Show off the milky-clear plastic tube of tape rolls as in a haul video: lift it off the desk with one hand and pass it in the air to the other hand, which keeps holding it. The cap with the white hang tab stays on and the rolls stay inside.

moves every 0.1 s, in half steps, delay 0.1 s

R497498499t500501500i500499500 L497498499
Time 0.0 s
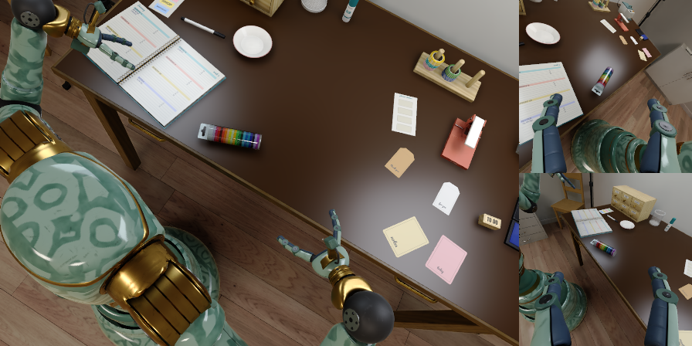C568 R539648283468549581589486544083t500451596i500549597e530674214 L455659373583556495523458412083t500550596i500451597e394687351

R497502503499498498500t500505500i500495500
R497508512498496496500
R493520529498492495500t500505500i500496500 L499500498
R488532547496486491500t500504500i500496500
R485542565494480487500t500504500i500496500
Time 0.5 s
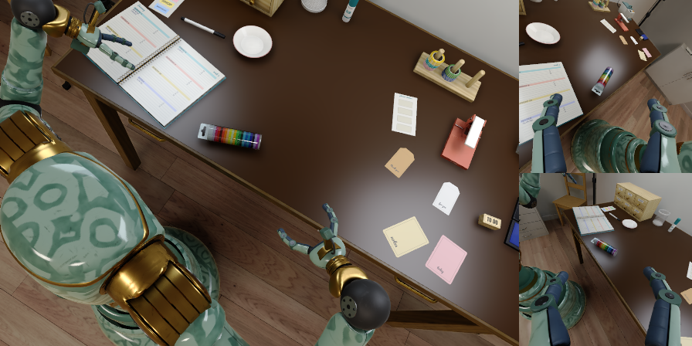C568 R539651288466551579586484548077t500456597i500544597e531674214 L455659373583556495523458412083t500550596i500451597e394687351

R482552580494474485500i500496500
R480560585492472482500t500500501i500498500e546472545
R479564588490474482500t500509501i500485501e543508577
R478566590490472482500t500501500i500499500
R476566589490470482500t500511500i500483500
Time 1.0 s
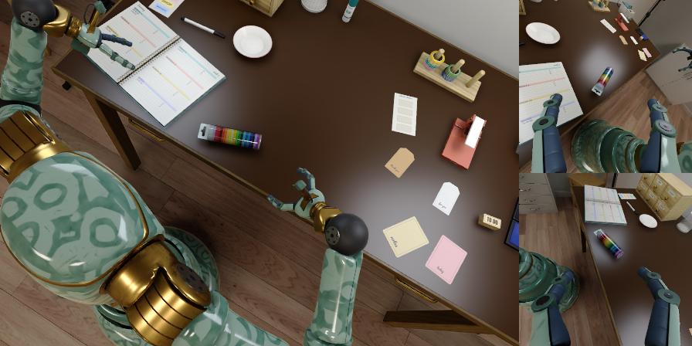C568 R534667310457562565570477568061t500463598i500534598e541668224 L455659373583556495523458412083t500550596i500451597e394687351

R473566588490472482500t500496499i500506499
R473566588491472480500i500506499
R474568586491472480500t500494499
R473570584490472482500
R472572580490472482500
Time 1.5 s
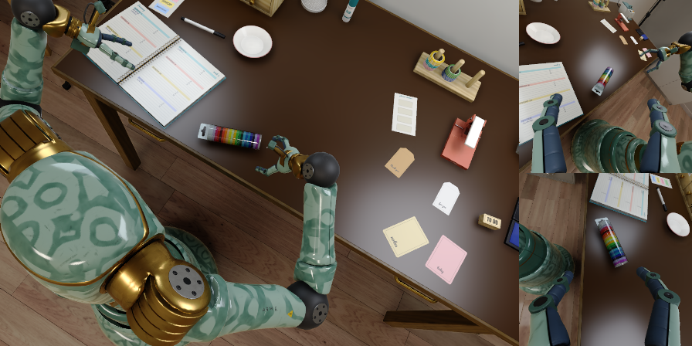C568 R528686334454575547544473586066t500461597i500538597e543677253 L455659373583556495523458412083t500550596i500451597e394687351

R472572576492472482500
R472566567493474484500
R475558552494478487500
R480544535495484489500
R487528521497490493500
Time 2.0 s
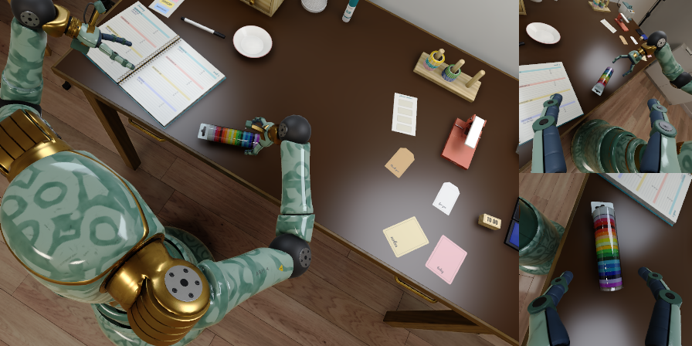C568 R520704352456584531519476595067t500460597i500539597e537680276 L455659373583556495523458412083t500550596i500451597e394687351

R493516509
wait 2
R498498496
hold
R499500498
R496506500
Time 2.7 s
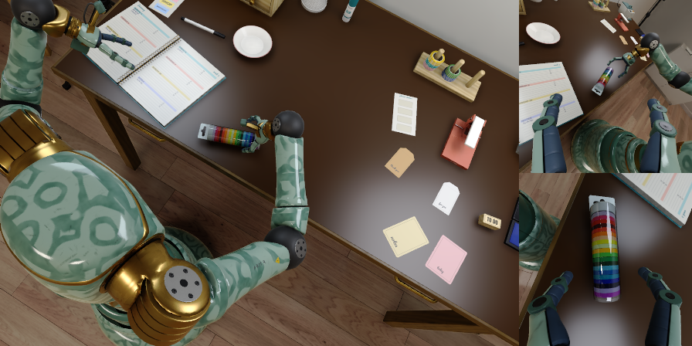C568 R519707354457586528516476596067t500460597i500539597e535680280 L455659373583556495523458412083t500550596i500451597e394687351

R490516502t500502500i500498500
R481532506t500507501i500492501
R474544511502500499500t500505500i500496500
R474544511t500504500i500494500
R478538510i500498499
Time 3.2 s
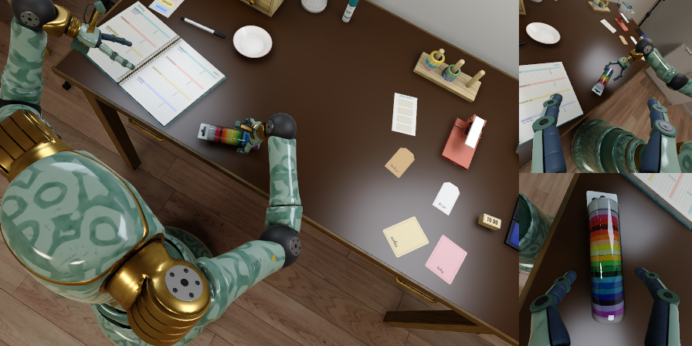C568 R516714356457586529516476596058t500465597i500534597e532683281 L455659373583556495523458412083t500550596i500451597e394687351

R487524506
R495510502t500501500
R497504499t500502500i500493500
Rt500504500i500491500
Rt500501500i500501500
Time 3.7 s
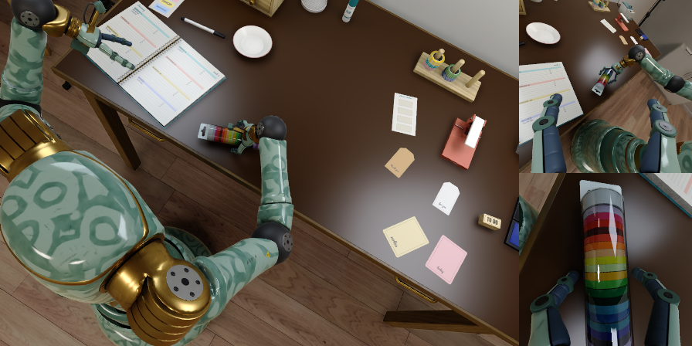C568 R512720358457586529516476596053t500467597i500531597e529685282 L455659373583556495523458412083t500550596i500451597e394687351

Rt500503500i500495500
Ri500495500
Rt500503500i500495500
R501498497t500503500i500498500
Rt500504500i500501500
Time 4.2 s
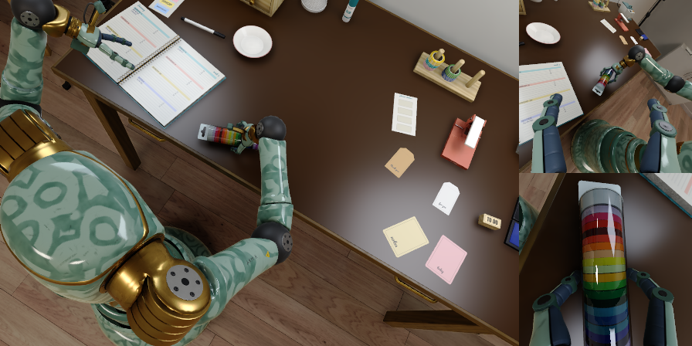C568 R512720358457586529516475596042t500471597i500524597e529685282 L455659373583556495523458412083t500550596i500451597e394687351

Rt500504500
Rt500505500
Rt500501500i500498500
Rt500505499i500491499
Rt500503499
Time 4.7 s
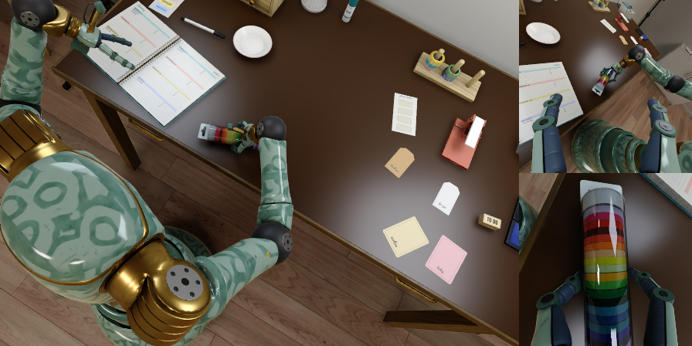C568 R512720358457586529516476596040t500475597i500526597e529685282 L455659373583556495523458412083t500550596i500451597e394687351

Rt500504499
Rt500505499
hold
hold
hold
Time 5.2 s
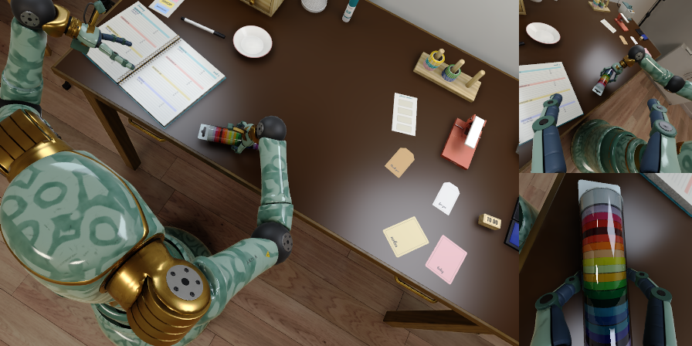C568 R512720358457586529516475596037t500475596i500523597e529685282 L455659373583556495523458412083t500550596i500451597e394687351

hold
R500496496
hold
R500496496
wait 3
R499492498
R499484498501500502500
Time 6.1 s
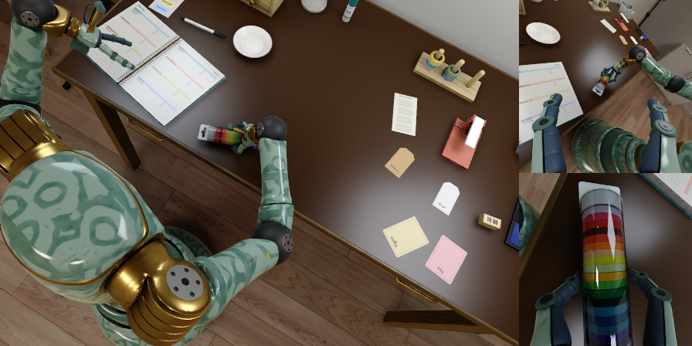C568 R512719358457586529516475596037t500475596i500523597e529685282 L455659373583556495523458412083t500550596i500451597e394687351

R501472497500500511500
R501464497501502522500
R501460497503502531500
R502460495503504536500 Lt500496500i500505500
R502460495503504538500t500506499i500492498 L503496497502502499500t500495500
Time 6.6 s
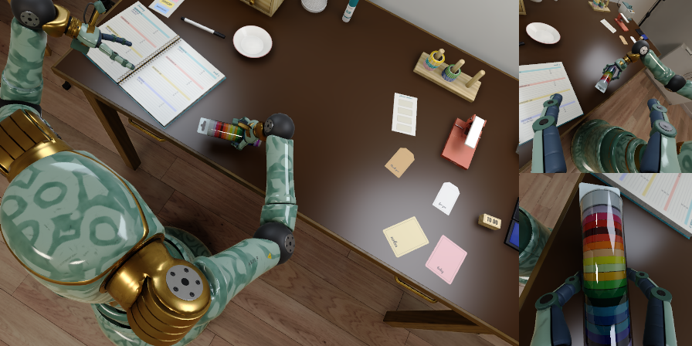C568 R512712358446578530520477595037t500475596i500523597e530684282 L455659373583556495523458412083t500550596i500451597e394687351

R501462497504504540500 L507496495503504501500t500495500i500505500
R498462496504504540500 L515494494504508500500t500496500i500504500
R500460496506504539500 L522490490507512501500t500496500i500505500
R500460496508504538500 L532488488510516502500
R498462496508504538500 L540486487512520502500t500497500
